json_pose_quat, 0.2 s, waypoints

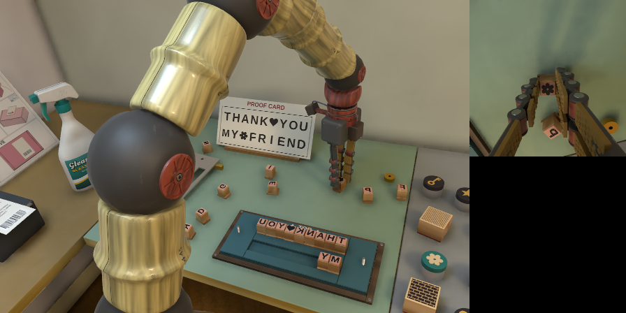R 546 -307 38, -1 0 -100, 79 -61 -1, 21. Base. Camera -248 -199 675, 81 14 -57, 10 -99 -11
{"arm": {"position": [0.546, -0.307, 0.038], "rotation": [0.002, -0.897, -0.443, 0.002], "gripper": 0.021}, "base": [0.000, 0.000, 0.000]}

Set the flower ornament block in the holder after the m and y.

{"arm": {"position": [0.544, -0.306, 0.058], "rotation": [0.001, -0.896, -0.445, 0.001], "gripper": 0.019}}
